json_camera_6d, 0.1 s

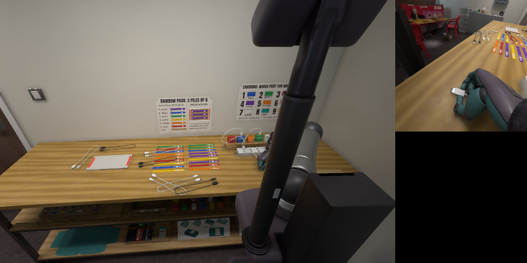R 440 254 1170, 13 99 4, -96 14 -23, 6, tips 18 31 106, 18 61 108, 6 43 74, -10 40 66, -21 39 60. Base. Camera 823, 0 -85 -52
{"arm": {"position": [0.440, 0.254, 1.170], "rotation": [0.232, 0.010, -0.973, -0.964, 0.139, -0.229], "gripper": 0.006, "thumb": [0.018, 0.031, 0.106], "index": [0.018, 0.061, 0.108], "middle": [0.006, 0.043, 0.074], "ring": [-0.010, 0.040, 0.066], "little": [-0.021, 0.039, 0.060]}, "base": [0.000, 0.000, 0.000]}

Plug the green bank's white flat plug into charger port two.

{"arm": {"position": [0.440, 0.255, 1.170], "rotation": [0.231, 0.009, -0.973, -0.964, 0.139, -0.227], "gripper": 0.000, "thumb": [0.018, 0.036, 0.104], "index": [0.020, 0.055, 0.105], "middle": [0.006, 0.043, 0.073], "ring": [-0.010, 0.040, 0.066], "little": [-0.022, 0.039, 0.059]}, "base": [0.000, 0.000, 0.000]}
